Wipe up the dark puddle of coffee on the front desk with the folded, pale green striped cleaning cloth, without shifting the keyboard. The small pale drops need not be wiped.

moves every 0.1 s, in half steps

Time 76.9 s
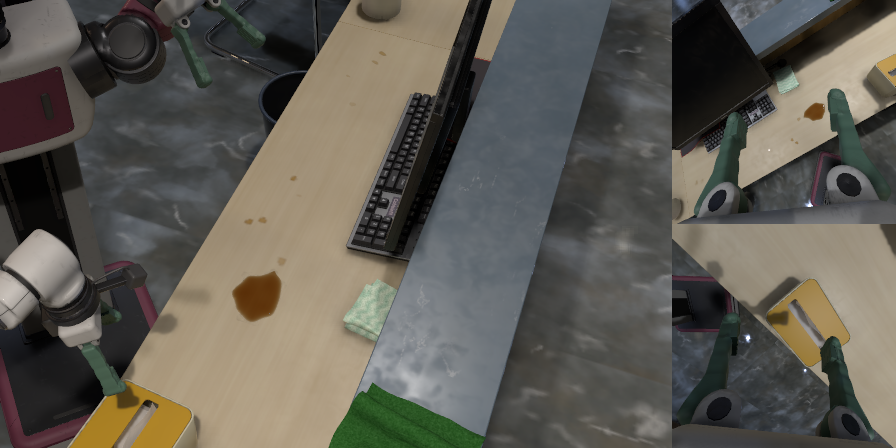C549 R432774433524597505520500402100e372749456 L469722526561564454438504422100e462699603

L500500500500500500466
L509514490
L524534473
L539552458
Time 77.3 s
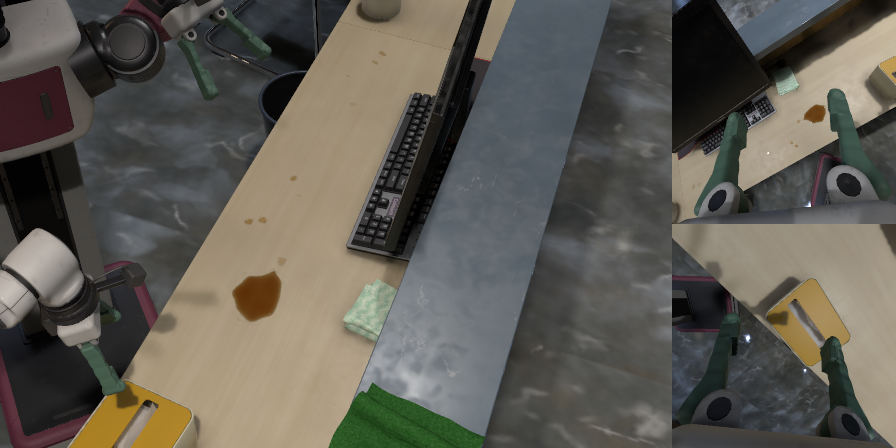C549 R432774433524597505520500402100e372749456 L473727522561565454438504422098e466699600

L551564449500502500500
L554570448
R500500500 L553572450
L550572454e558558453
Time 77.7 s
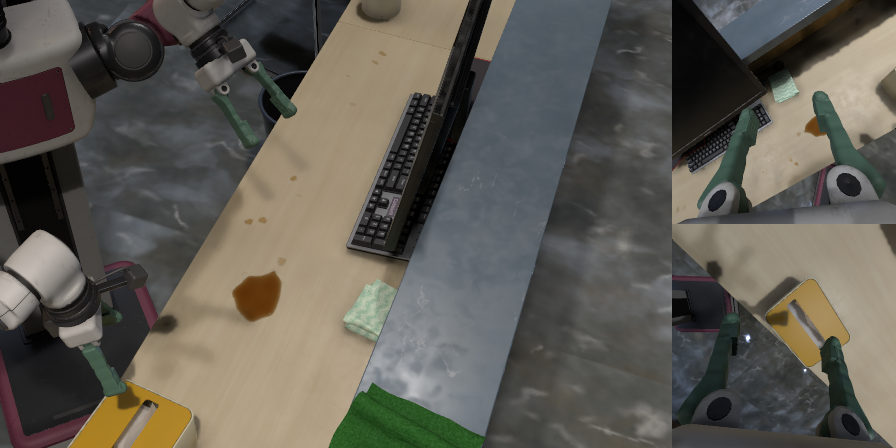C549 R432774433524597505520500402100e372749456 L485742511561565454437504423066e479706589

L547574457498502501500e562574455
L547578457498504501500e550578463
L546582460
L543584463497504499500
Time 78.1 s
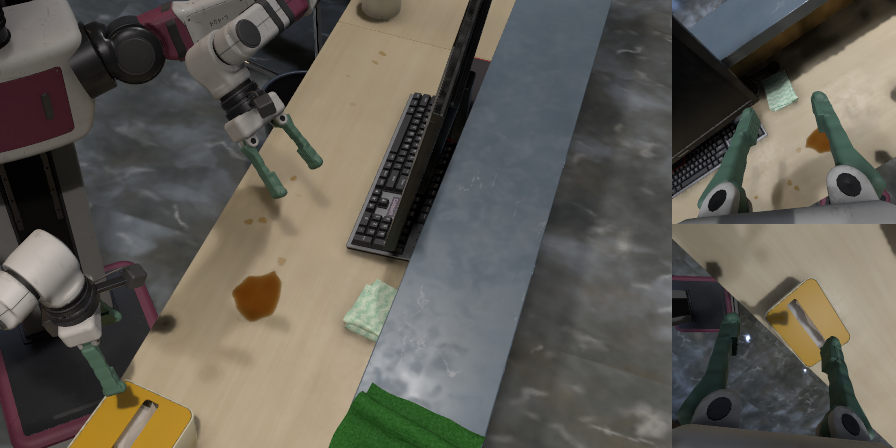C549 R432774433524597505520500402100e372749456 L495760502559565452435503424066e491724580

L540586465497504499500
L538586465497506499500
L538586465496506500500
L540588466496504500500
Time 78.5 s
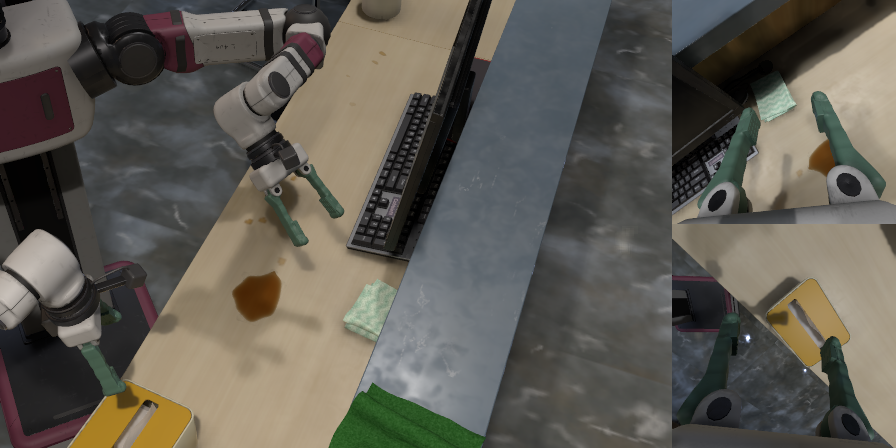C549 R432774433524597505520500402100e372749456 L503779494557563448432501427066e494745578

L544586469496504500500
L547586472496504500500
L551584477495502498500
L552582483496502495500
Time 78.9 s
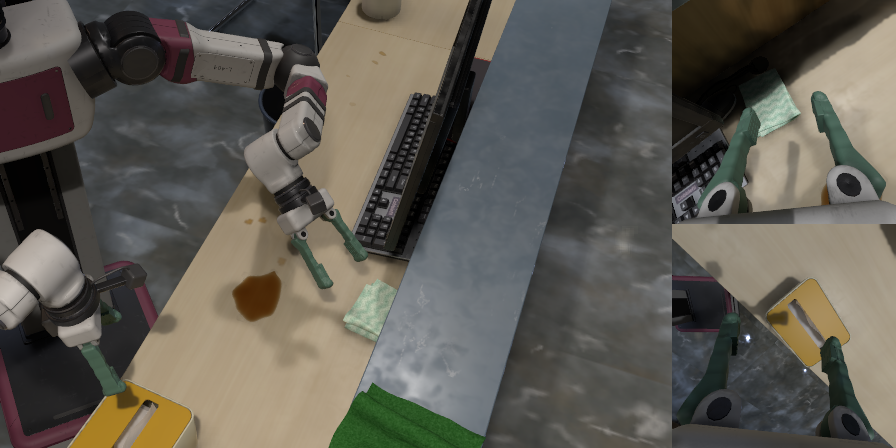C549 R432774433524597505520500402100e372749456 L514798488556561444430499428066e490766578

L552578490
L547568494498500496500
L538554498498500496500
L524534501498500496500
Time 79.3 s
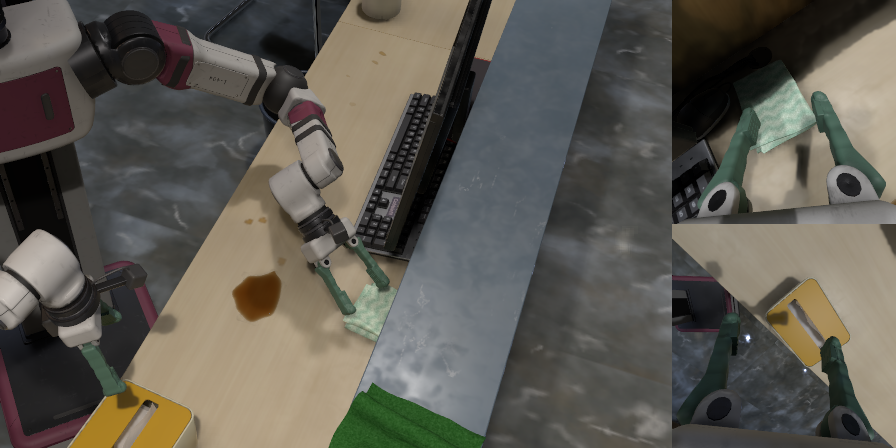C549 R432774433524597505520500402100e372749456 L523810487557559444430500429066e485778578

L510514503
hold
hold
hold
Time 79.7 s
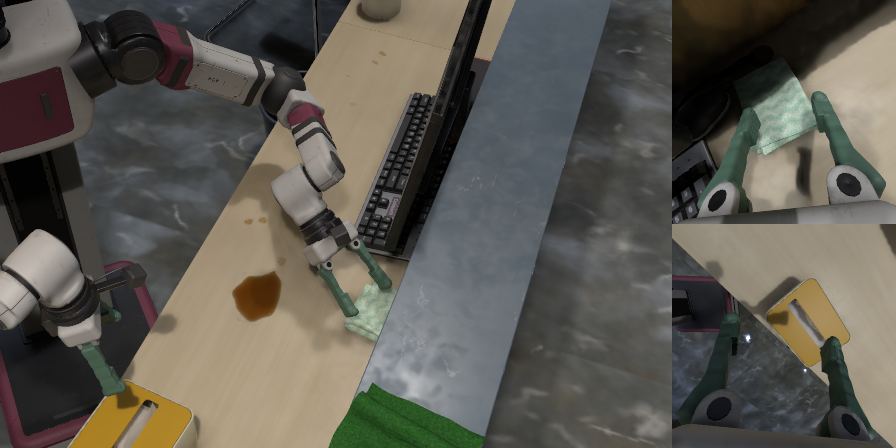C549 R432774433524597505520501402100e372749456 L524812487558559443430500429066e484779578

hold
hold
L501498497
hold
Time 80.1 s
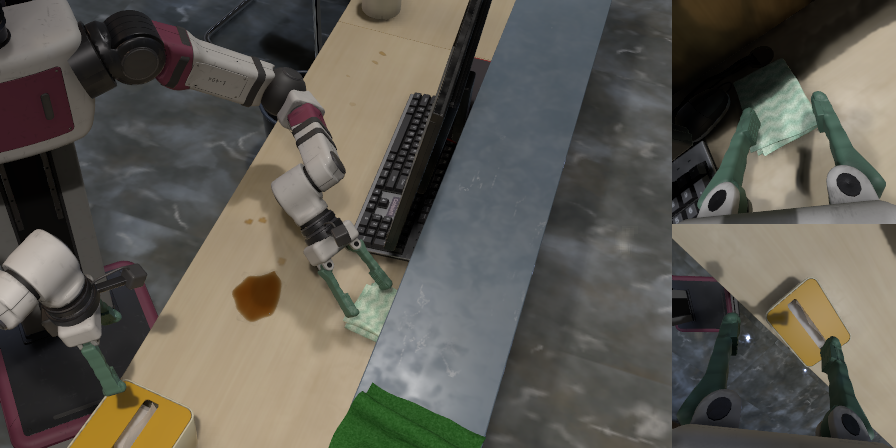C549 R432774433524597505520500402100e372749456 L524812487558558443430500429066e484779578

hold
L500500500
L503506497
L506512493
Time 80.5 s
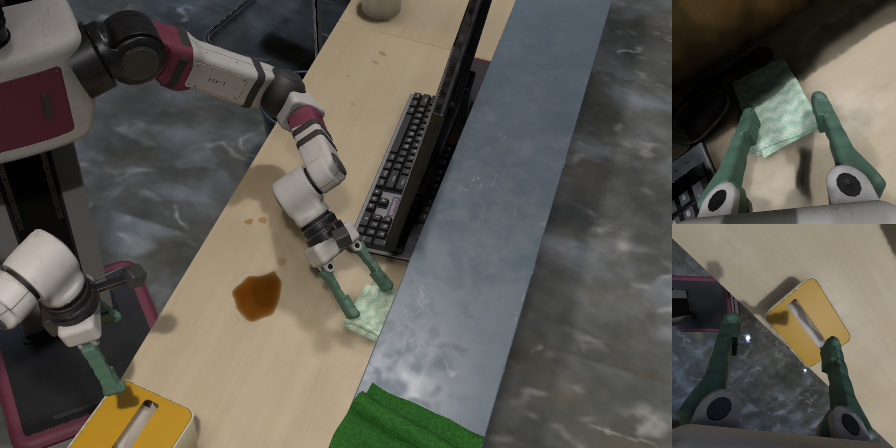C549 R432774433524597505520500402100e372749456 L524813486558559443430500428066e484779577

L508518493
L506520493
L503520497
L502518499
